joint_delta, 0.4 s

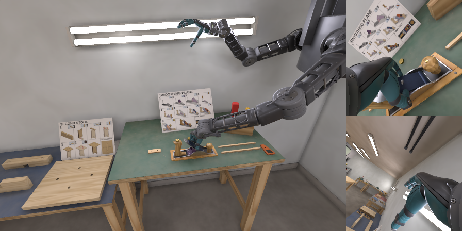R joints 67 -2 -43 78 1 -45 37, 720 127 651, 75 34 -57, 52 24 82, 96, tips 15 -12 123, 21 106 124, 4 106 125, -13 107 122. L joints 47 37 -65 46 106 -43 -89, 625 330 53, 18 10 -98, -38 92 3, 27, tips 16 -18 107, 16 -76 108, 6 -45 63, -10 -43 56. Torso joints 599. Base. Camera 500 1078 680, 28 -83 -47, -95 -29 -5

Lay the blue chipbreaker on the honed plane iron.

Rt500500500i500500500m500500500r500500500 L501499501495500498498485t501491498i501508497m500500500
